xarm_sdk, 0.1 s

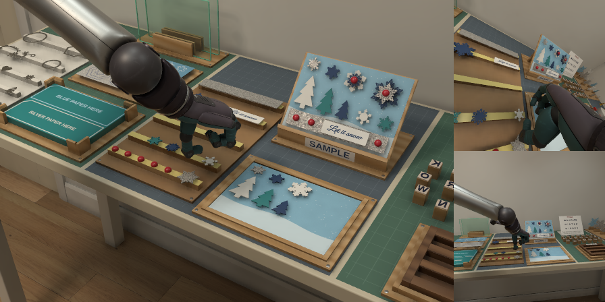R 394 -401 43, 3 -4 -100, 63 -78 5, 17, tips 17 24 106, 17 70 107, 6 43 74, -10 40 66, -21 40 59. Base. Camera -425 -611 644, 80 18 -58, 21 -98 -2
arm.set_servo_cartesian([393.8, -400.6, 43.0, 177.3, 0.0, 38.8])
arm.set_gripper_position(152)
arm.move_thumb(17.2, 24.2, 106.1)
arm.move_index(17.4, 69.5, 107.4)
arm.move_middle(6.0, 43.3, 73.9)
arm.move_ring(-10.1, 40.4, 65.9)
arm.move_little(-21.5, 39.5, 59.2)
base.move(0.0, 0.0, 0.0)

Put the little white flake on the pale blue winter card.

arm.set_servo_cartesian([396.0, -398.3, 30.4, 177.2, 0.1, 38.8])
arm.set_gripper_position(153)
arm.move_thumb(17.0, 24.7, 106.0)
arm.move_index(17.3, 69.7, 107.5)
arm.move_middle(6.0, 43.3, 74.0)
arm.move_ring(-10.1, 40.5, 65.4)
arm.move_little(-21.0, 39.5, 58.8)
base.move(-0.2, 0.1, 0.0)
